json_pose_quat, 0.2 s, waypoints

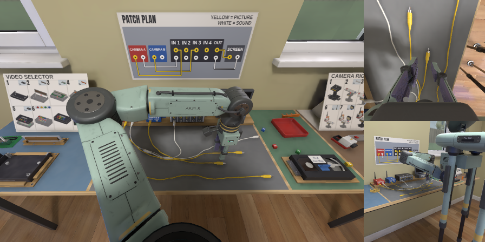R 594 -159 81, 5 -1 -100, -100 -6 -5, 32. Base. Head 0 41. Camera 240 0 551, 76 0 -66, 0 -100 0
{"arm": {"position": [0.594, -0.159, 0.081], "rotation": [0.012, -0.727, 0.686, -0.023], "gripper": 0.032}, "base": [0.000, 0.000, 0.000], "head": [0.000, 0.714]}

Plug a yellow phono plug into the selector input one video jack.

{"arm": {"position": [0.589, -0.163, 0.078], "rotation": [0.000, -0.713, 0.702, -0.004]}}
